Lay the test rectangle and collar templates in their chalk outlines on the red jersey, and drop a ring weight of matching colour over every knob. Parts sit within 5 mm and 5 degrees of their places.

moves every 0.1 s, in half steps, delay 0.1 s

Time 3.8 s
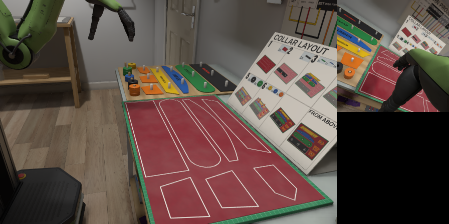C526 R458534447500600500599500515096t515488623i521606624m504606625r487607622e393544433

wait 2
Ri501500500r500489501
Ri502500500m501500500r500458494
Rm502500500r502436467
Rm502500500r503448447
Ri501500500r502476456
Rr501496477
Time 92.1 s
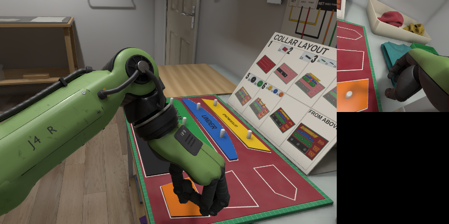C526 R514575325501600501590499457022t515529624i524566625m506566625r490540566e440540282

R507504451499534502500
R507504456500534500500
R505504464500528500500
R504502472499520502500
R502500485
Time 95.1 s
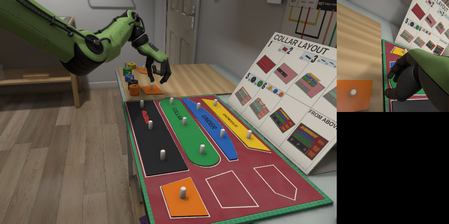C526 R490576479499600500599500483022t515529624i524566625m506566625r490540566e448537407

R502496495 B516500520
hold
hold
R501500497
hold
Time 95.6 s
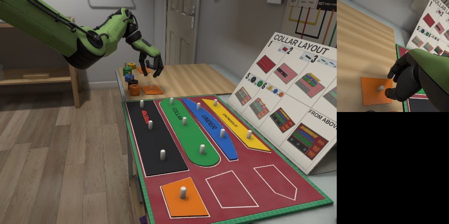C526 R485576490500600500599500487022t515529624i524566625m506565625r490540566e445537421

hold
hold
hold
hold
R503518503500494500500
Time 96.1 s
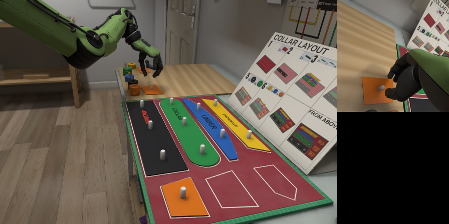C526 R484576490500600500599500488022t515529624i524566625m506565625r490540566e444537421

R507538506500490500500
R503552503500486500500
R500554500500486500500
R500542500500488500500
R500528500502490499500
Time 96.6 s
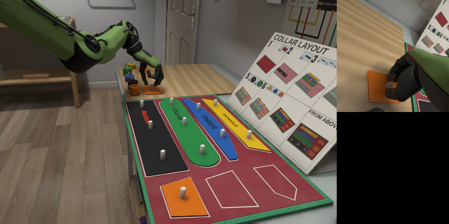C526 R485587491499600500600501498022t515529624i524566625m506565625r490540566e443540419

R500514500
hold
R500500500
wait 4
R499498498
hold
hold
hold
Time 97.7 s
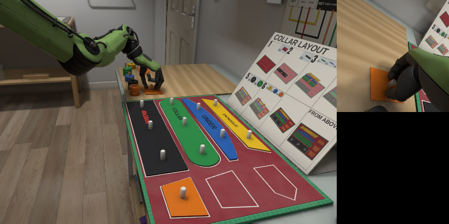C526 R485590491500600500600500501022t515529624i524566625m506565625r490540566e443541418

Rt500505500i500495500m500495500
hold
Rt500505500i500495500m500495500
Rt500505500i500495500m500495500
Rt500505500i500495500m500495500
Rt500505500i500495500m500495500
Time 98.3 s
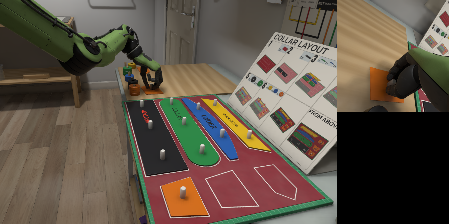C526 R485590491500600500600500501009t515535625i524559625m506559625r490540566e443541418

Rt500503500i500495500m500494500
Rt500501500i500497500m500499500
Rt500506498i499498499m500498498
Rt501509497i499498499m499498498r500500497
R500498500t501510497i499496499m499495498
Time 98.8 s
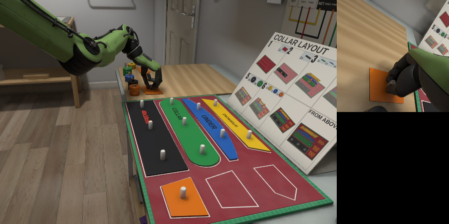C526 R485590491500600500600500501005t515537625i524556626m507556626r490540566e443541418

R499492498500502500500t501507498r500500497
R500482500500504500500t500505499m500496499r500500497
R500476500
R500468500499500498500t500506498i499497498r500501498
R500458500498498496500
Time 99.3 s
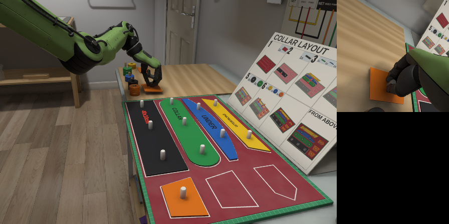C526 R485586491501600500600499499003t515537625i524555626m506555626r490540561e443540418

R500454500498498496500
R498454501500498496500
R497460499
R499468498499502498500
R500478500
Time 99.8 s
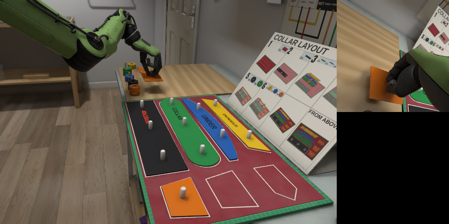C526 R485575491504600499600496500003t515537624i524556625m506555626r490541560e446538418

R500490500
hold
hold
B499500500
B490500500
B475500499
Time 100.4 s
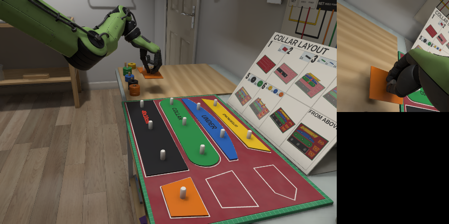C526 R485573491504600499600496499003t515537624i524556625m506555626r490541560e446537418

B462500498
B458500497
B465500497
B480500498
B493500494
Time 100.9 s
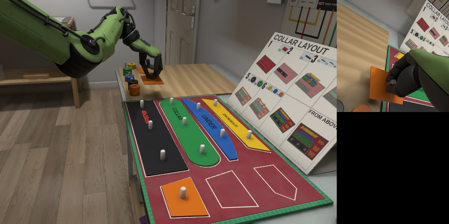C526 R486572472504600500600496499003t515537624i524556625m506555626r490541560e447537401

B496500487
B491501475
R503496492 B485501461
B480501449
B476502439
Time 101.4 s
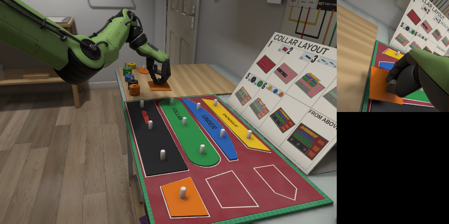C526 R496573458504600498600495492003t515537624i524556625m506555626r490541560e452537388

R498500501500500500500 B473502431
R499500498 B471502427
R500498497 B470502425
B469503422
Rt499506498 B470503423
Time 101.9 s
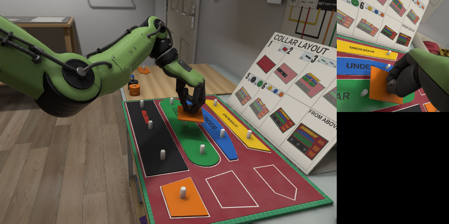C526 R520573403504600497594496467003t515537624i524556625m506555626r490541560e459537347

B472502429
B475502437
B477502444
B481501454
R497498501 B486501466
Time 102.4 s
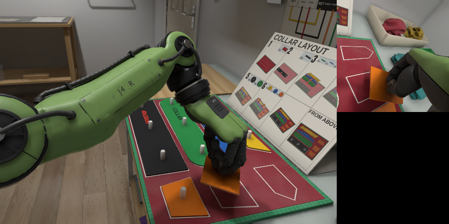C526 R529573343503600497583496444003t515537624i524556625m506555626r490541560e456537305

R498500503 B491501478
Ri499496499 B496501490
R500500504
Rm500496498
Rt500507498r500500499
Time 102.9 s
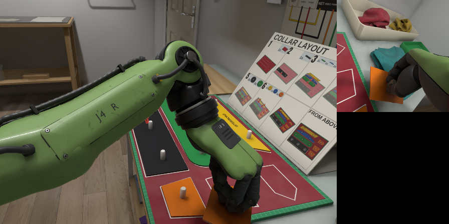C526 R528573326503600497579496438003t515537624i524555625m506555626r490541560e453537293

hold
hold
hold
hold
R502496508500494500500
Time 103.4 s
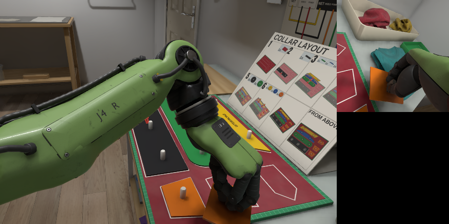C526 R528573327503600497579496438003t515537624i524555625m506555626r490541559e453537293

R504492518500486500500r500501499
R507494529500478500500
R511496535497472501500
R513496539497466501500
R513498543496464500500
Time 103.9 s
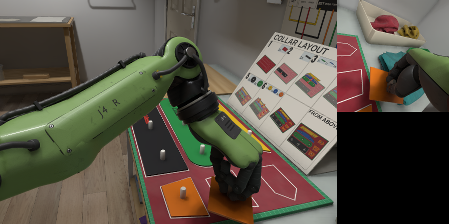C526 R530572332503600496587496451003t515537624i524555625m506555626r490542558e453537295

R514500551496462500500
R515500556496462500500
R517500557498466499500
R517500557501470498500
R515502549501478498500
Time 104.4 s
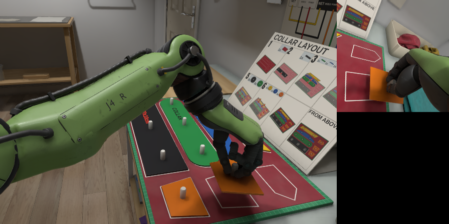C526 R534572345504600494598495483003t515537624i524555625m506555626r490542558e453537303

R509502534500484500500
R504500518500492500500
hold
hold
R500500500
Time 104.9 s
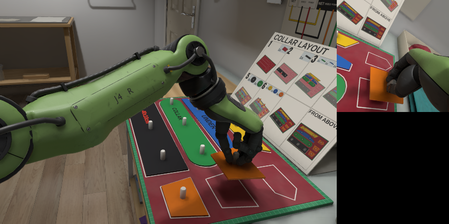C526 R536572353505600495600494495003t515537624i524555625m506555626r490542558e453536308

R500504500
R499518502502502501500
R497536501503502504500
R500548500504504505500
R501550498504504505500
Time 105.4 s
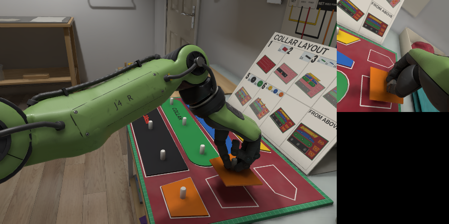C526 R536577353504600496600496494003t515537624i524555625m506555626r490542558e452537309

R500548500i498495498
R500544500502496501500
R500534500
R500520500501496498500
R500508500t500506499i499497499m500497499
